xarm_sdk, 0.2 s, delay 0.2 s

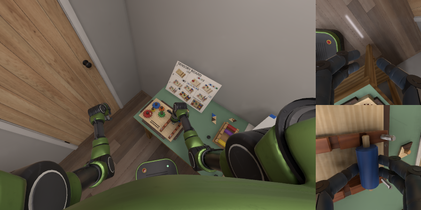R 470 -239 61, 26 -31 -91, 60 -69 41, 27, tips 0 -22 144, 12 22 146, -12 22 146. L 559 302 117, 0 0 -100, 100 -3 0, 27, tips 0 22 145, 12 -22 146, -12 -22 146. Base. Camera 99 -11 1025, 48 -8 -88, -16 -99 0
right.set_servo_cartesian([469.8, -239.4, 61.1, 156.0, 0.2, 40.7])
right.set_gripper_position(179)
right.move_thumb(0.0, -21.8, 144.0)
right.move_index(11.5, 22.0, 145.9)
right.move_middle(-11.5, 21.8, 145.9)
left.set_servo_cartesian([558.6, 302.3, 116.8, 179.9, 0.0, 88.3])
left.set_gripper_position(181)
left.move_thumb(0.0, 22.4, 145.2)
left.move_index(11.5, -21.7, 146.3)
left.move_middle(-11.5, -21.5, 146.5)
base.move(0.0, 0.0, 0.0)

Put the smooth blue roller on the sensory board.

right.set_servo_cartesian([469.9, -239.0, 46.6, 156.0, 0.1, 40.7])
right.set_gripper_position(80)
right.move_thumb(0.0, -4.3, 137.3)
right.move_index(11.5, 7.9, 141.0)
right.move_middle(-11.5, 6.7, 140.9)
left.set_servo_cartesian([558.4, 302.4, 116.8, 179.9, 0.0, 88.3])
left.set_gripper_position(180)
left.move_index(11.5, -21.2, 146.2)
left.move_middle(-11.5, -21.0, 146.6)
